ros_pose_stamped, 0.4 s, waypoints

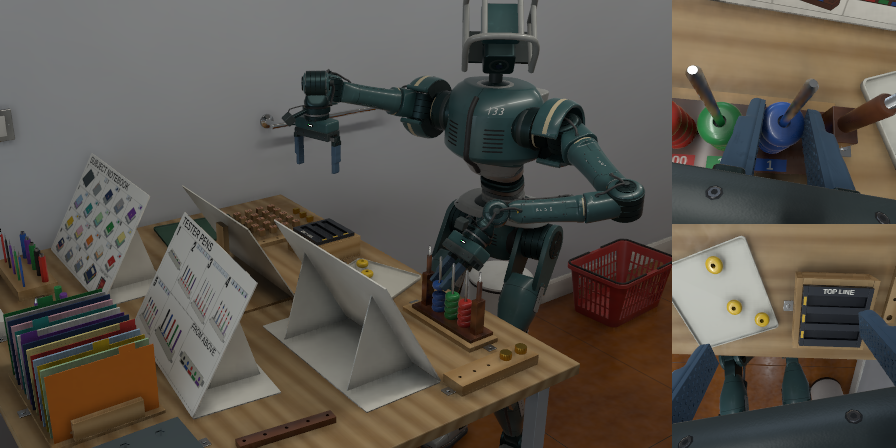R 544 -201 306, -1 0 -100, 0 -100 0, 110. L 546 188 96, 66 -27 -70, -38 -93 1, 30. Base. Camera 2068 1184 994, -70 -61 -38, -65 76 -1
right_pose: {position: {x: 0.5439, y: -0.2015, z: 0.3061}, orientation: {x: -1.000, y: 0.000, z: 0.003, w: 0.001}}
right_gripper: {position: 0.1100}
left_pose: {position: {x: 0.5457, y: 0.1880, z: 0.0956}, orientation: {x: 0.906, y: -0.174, z: 0.377, w: 0.079}}
left_gripper: {position: 0.0297}
base: {forward: 0.0000, left: 0.0000, turn_left: 0.000}

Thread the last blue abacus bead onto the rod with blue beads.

right_pose: {position: {x: 0.5444, y: -0.2016, z: 0.3063}, orientation: {x: -1.000, y: 0.000, z: 0.000, w: 0.000}}
left_pose: {position: {x: 0.5457, y: 0.1880, z: 0.0856}, orientation: {x: 0.907, y: -0.169, z: 0.378, w: 0.073}}
left_gripper: {position: 0.0447}
base: {forward: 0.0003, left: 0.0002, turn_left: 0.000}
